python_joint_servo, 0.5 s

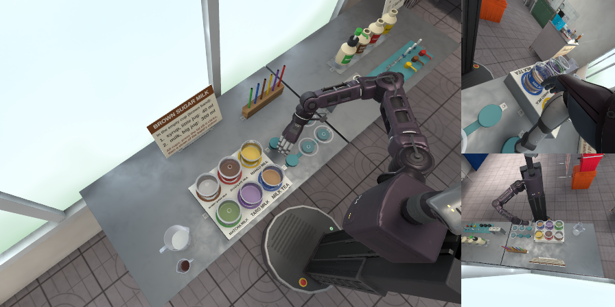R joints 74 64 -93 108 112 -55 -63, 403 -177 181, 0 0 -100, -6 100 0, 81, tips 13 -20 99, 18 98 99, 4 99 100, -11 98 97, -23 95 80. Torso joints 742. Base. Camera 362 353 1186, 20 -32 -93, -82 -57 2
arm.servo_j([1.299, 1.125, -1.621, 1.878, 1.949, -0.957, -1.101])
arm.gripper.move(0.081)
arm.move_thumb(0.013, -0.020, 0.099)
arm.move_index(0.018, 0.098, 0.099)
arm.move_middle(0.004, 0.099, 0.100)
arm.move_ring(-0.011, 0.098, 0.097)
arm.move_little(-0.023, 0.095, 0.080)
torso.move(0.742)
base.move(0.000, 0.000, 0.000)

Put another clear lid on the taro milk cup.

arm.servo_j([1.260, 1.266, -1.667, 1.815, 2.063, -1.197, -1.664])
arm.move_thumb(0.013, -0.020, 0.098)
arm.move_little(-0.024, 0.096, 0.079)
